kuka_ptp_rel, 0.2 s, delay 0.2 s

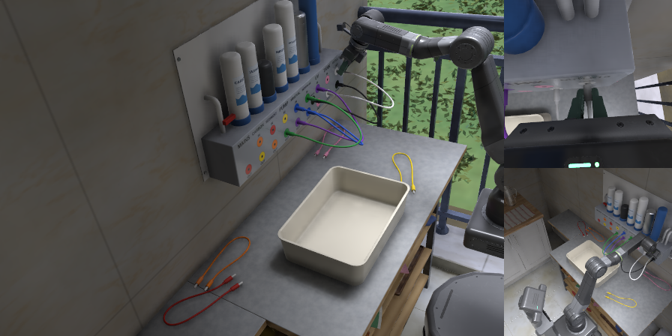R joints 6 34 47 3 70 -6, 717 -128 1184, 49 -1 -87, -2 -100 0, 12. Torso joints 403. Base. Camera -15 1428 1992, 51 -64 -58, -83 -54 -13

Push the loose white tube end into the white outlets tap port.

PTP_REL {A1 -0.01, A2 0.13, A3 -0.12, A4 -0.01, A5 0.03, A6 0.01}
GRIP(0.4)
